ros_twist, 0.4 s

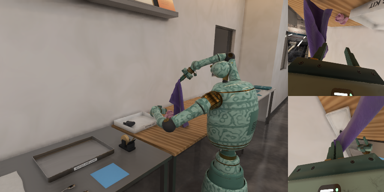R 536 -103 463, 64 28 -72, -77 20 -61, 3. L 557 131 214, 37 -91 -21, 93 38 0, 58. Base. Camera -448 1374 706, 69 -69 -22, -71 -71 -1

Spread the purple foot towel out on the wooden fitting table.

right_twist: {linear: {x: 0.000, y: 0.000, z: 0.000}, angular: {x: 0.00, y: 0.00, z: 0.00}}
right_gripper: {position: 0.000}
left_twist: {linear: {x: -0.001, y: 0.004, z: -0.001}, angular: {x: 0.00, y: 0.00, z: -0.02}}
left_gripper: {position: 0.061}
cmd_vel: {linear: {x: 0.000, y: 0.000}, angular: {z: 0.000}}
